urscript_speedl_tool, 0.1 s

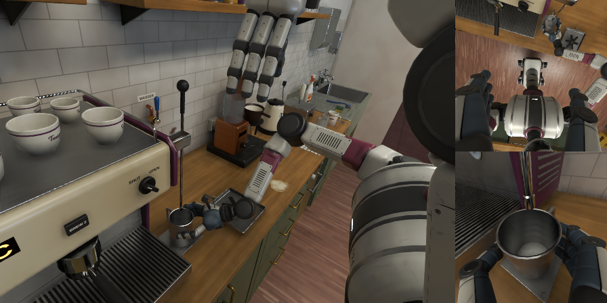R -82 697 622, -91 42 1, 1 0 100, 82, tips 0 -51 145, 23 48 147, 0 48 147, -23 47 147. L 70 98 404, 0 100 0, 43 0 90, 126, tips 0 76 145, 23 -74 147, 0 -74 147, -23 -74 147. Camera 774, 6 52 85, 99 -11 0

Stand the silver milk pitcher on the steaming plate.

speedl(in_tool([0.000, 0.000, 0.000, 0.00, 0.00, 0.00]), a=5) # right
rq_move(58) # right
set_thumb([0.000, -0.064, -0.001]) # right
set_index([0.000, 0.058, -0.001]) # right
set_middle([0.000, 0.063, -0.001]) # right
set_ring([0.000, 0.063, -0.001]) # right
speedl(in_tool([0.000, 0.000, 0.000, 0.00, 0.00, 0.00]), a=5) # left
rq_move(0) # left
set_thumb([0.000, 0.000, 0.000]) # left
set_index([0.000, 0.000, 0.000]) # left
set_middle([0.000, 0.000, 0.000]) # left
set_ring([0.000, 0.000, 0.000]) # left
